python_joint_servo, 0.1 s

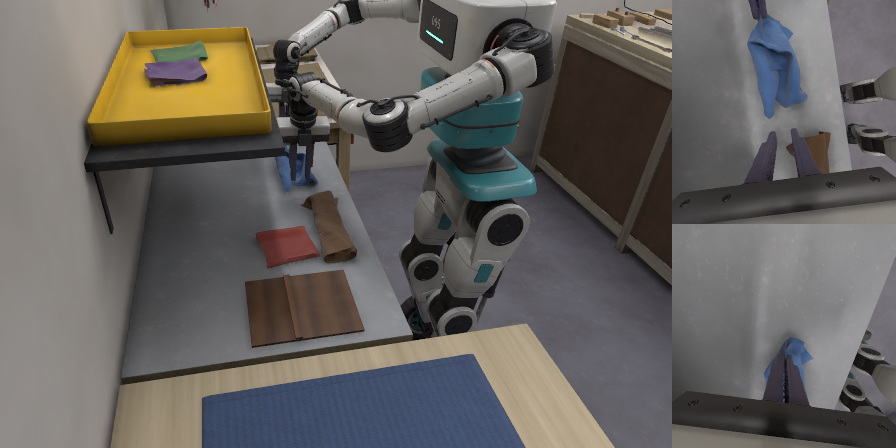R joints 71 61 -89 98 -97 66 -52, 472 -289 64, 9 17 -98, -100 2 -9, 3. L joints 70 9 -85 81 71 -79 -20, 464 -51 74, 4 -16 -99, -100 2 -4, 26. Torso joints 403. Base. Camera 657 1172 756, -19 -80 -56, -97 22 1
right.servo_j([1.244, 1.059, -1.555, 1.719, -1.690, 1.150, -0.900])
right.gripper.move(0.003)
left.servo_j([1.218, 0.154, -1.480, 1.411, 1.239, -1.381, -0.351])
left.gripper.move(0.026)
torso.move(0.403)
base.move(0.000, 0.000, 0.000)

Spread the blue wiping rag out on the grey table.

right.gripper.move(0.006)
left.servo_j([1.197, 0.101, -1.477, 1.349, 1.237, -1.356, -0.361])
left.gripper.move(0.019)
